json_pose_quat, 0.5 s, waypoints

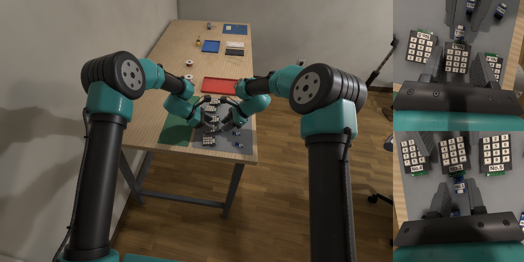R 701 -43 844, -4 59 -81, 100 9 1, 30. L 693 34 850, 10 -77 -63, -99 -11 -2, 50. Camera 49 10 1500, 67 9 -74, 13 -99 0
{"right": {"position": [0.701, -0.043, 0.844], "rotation": [0.224, -0.641, -0.702, -0.214], "gripper": 0.030}, "left": {"position": [0.693, 0.034, 0.850], "rotation": [0.280, 0.671, -0.605, 0.325], "gripper": 0.050}}

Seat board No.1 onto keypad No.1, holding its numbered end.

{"right": {"position": [0.705, -0.088, 0.916], "rotation": [0.256, -0.629, -0.693, -0.242], "gripper": 0.091}, "left": {"position": [0.688, 0.074, 0.921], "rotation": [0.264, 0.678, -0.612, 0.310], "gripper": 0.094}}
